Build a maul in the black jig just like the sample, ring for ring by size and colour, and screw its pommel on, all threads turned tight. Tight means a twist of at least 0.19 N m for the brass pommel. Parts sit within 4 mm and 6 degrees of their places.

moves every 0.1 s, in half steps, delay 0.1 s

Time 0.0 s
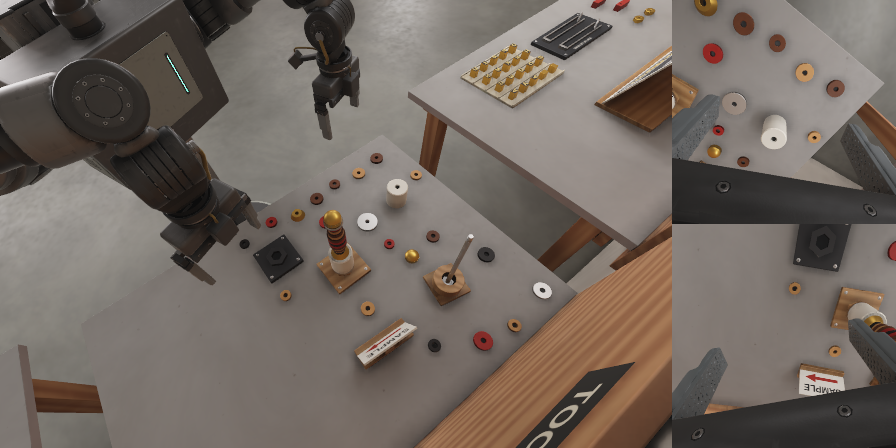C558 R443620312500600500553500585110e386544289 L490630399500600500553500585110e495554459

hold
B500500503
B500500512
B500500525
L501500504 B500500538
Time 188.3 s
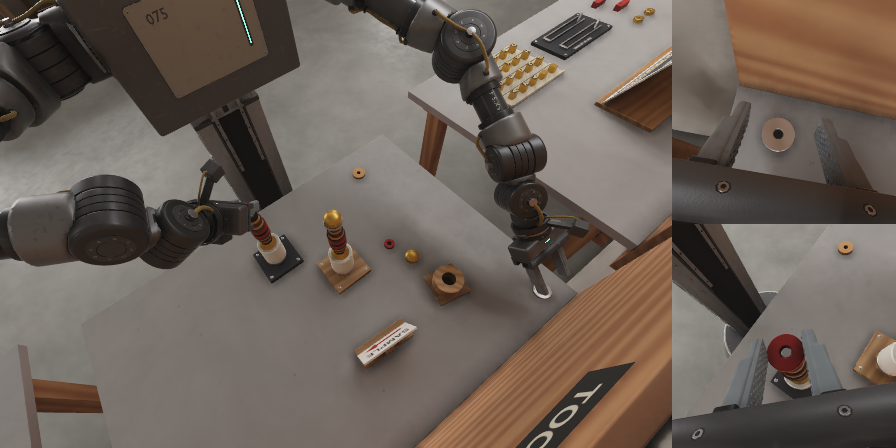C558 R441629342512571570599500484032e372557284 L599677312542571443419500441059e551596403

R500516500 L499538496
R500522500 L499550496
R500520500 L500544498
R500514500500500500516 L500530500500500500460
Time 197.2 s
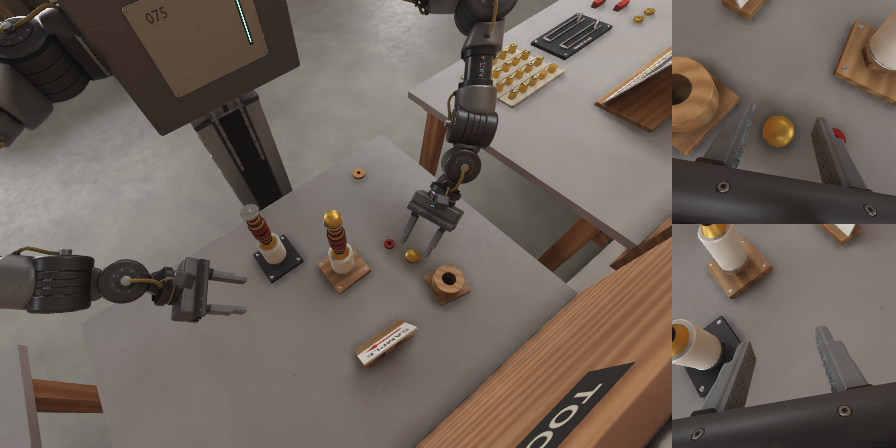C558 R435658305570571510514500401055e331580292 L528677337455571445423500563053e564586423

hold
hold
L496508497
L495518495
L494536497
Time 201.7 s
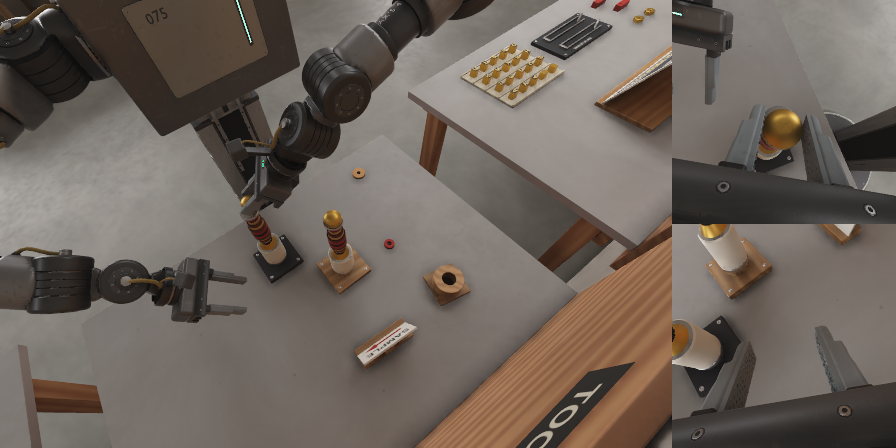C558 R435658305570571510514500401055e331580292 L441625340430571493490500599033e537553382

L496508501
L500510502
L500512502
L500512500
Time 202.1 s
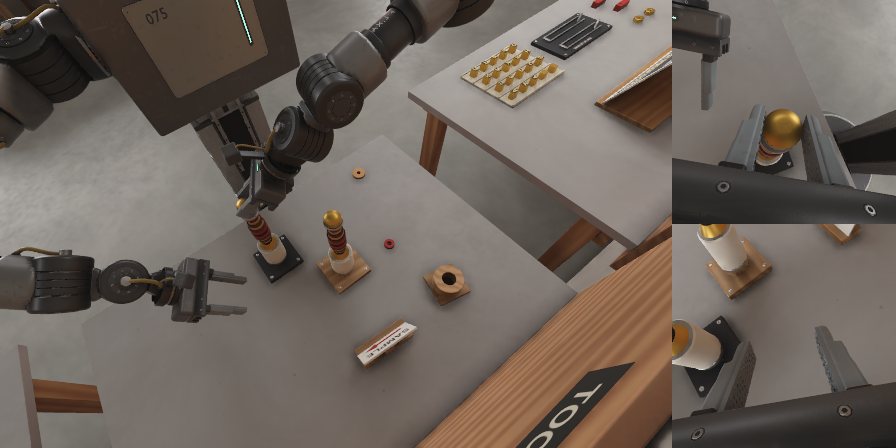C558 R435658305570571510514500401055e331580292 L439627340430571493490500599033e536555380

hold
hold
hold
hold
L500502500500500498515
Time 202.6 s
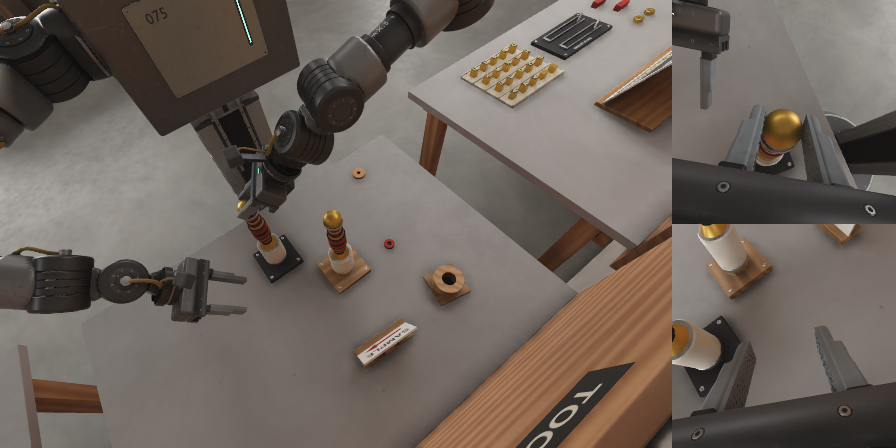C558 R435658305570571510514500401055e331580292 L439628340429570493490500599033e536556380

hold
hold
hold
L502496502500500500507
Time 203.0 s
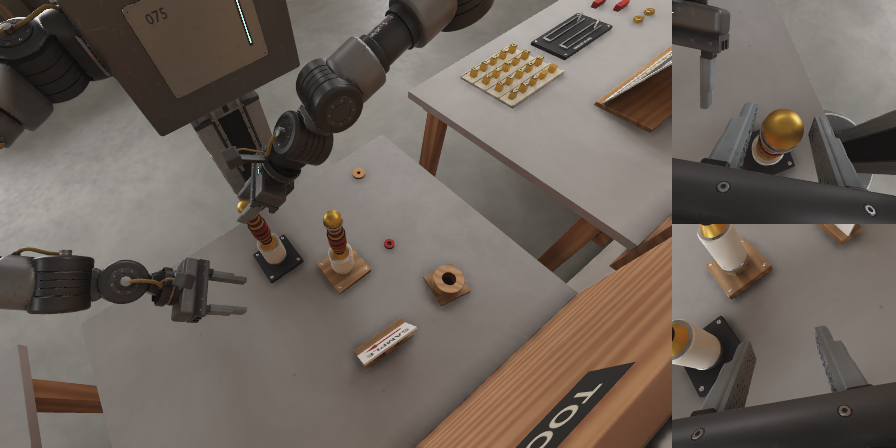C558 R435658305570571510514500401055e331580292 L439628340430571493490500599048e536556380

L512486502
L528474503
L557456503500492500500
L587444504500480500500
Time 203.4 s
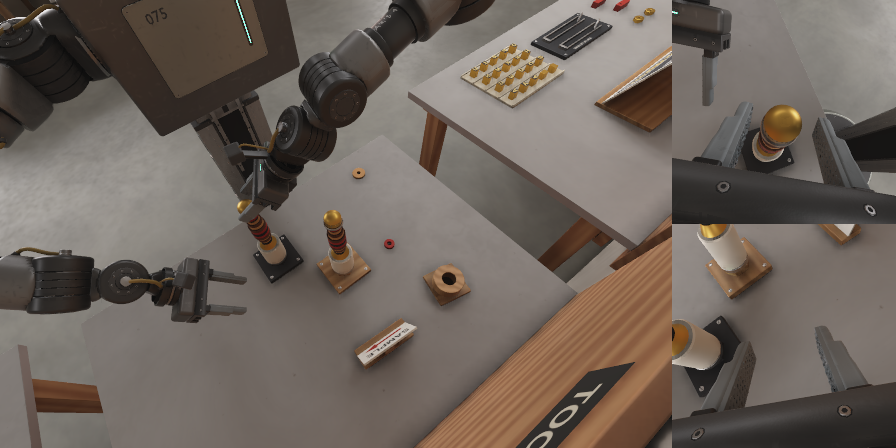C558 R435658305570571510514500401055e331580292 L442626340430571493490500599055e538554382

L613452503500466500500e578464594
L630472502500454500500e579480607
L635490499500446500500e573496610
L637498496500442500500e565504610
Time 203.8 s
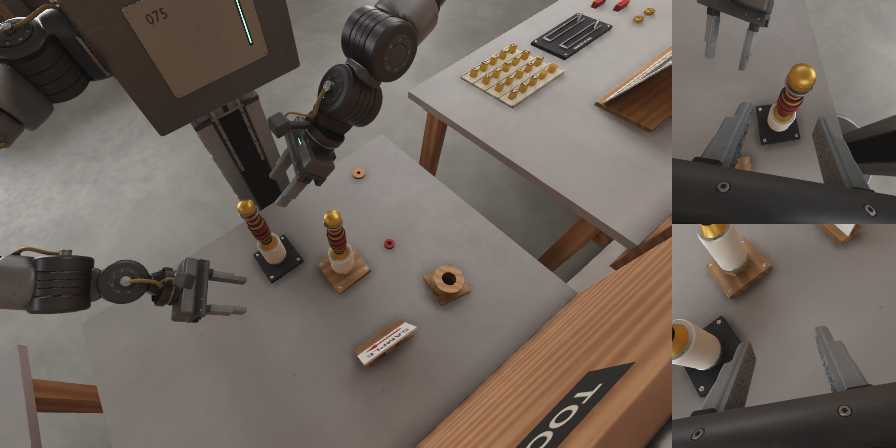C558 R435658305570571510514500401055e330580292 L464617341433571477468500595055e552547400

L633506495500440500500e552510601
L635510497500438500500e541512595
L633514499500438500500e532512588
L635516499500438500500
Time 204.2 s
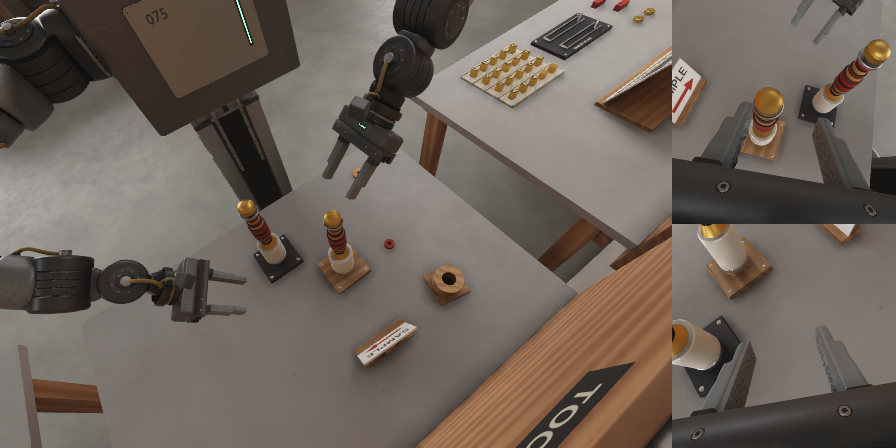C558 R435658305570571510514500401055e330580292 L492617340449571451431500572055e564549422

L636520499500440498500
L638526500500442498500
L632530501500448498500
L620532502500456500500e509518540
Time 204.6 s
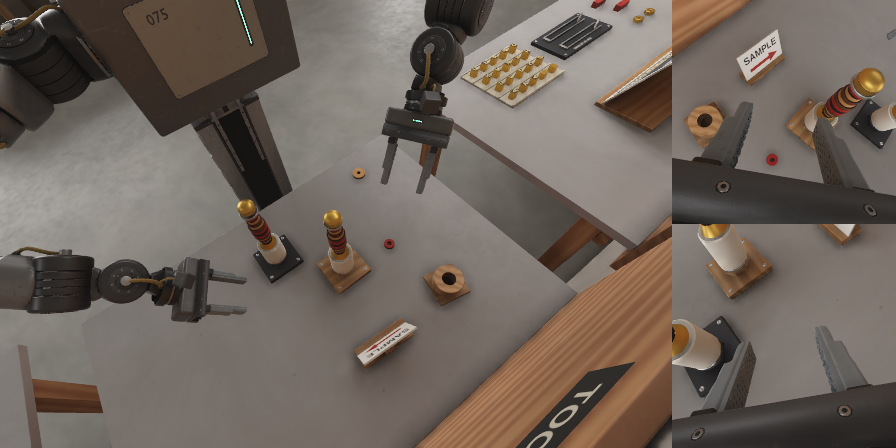C558 R435658305570571510514500401055e330581292 L521621340475571434407500536055e568553438

L585530502500470500500
L553524500500482498500
L522514500500492498500
hold
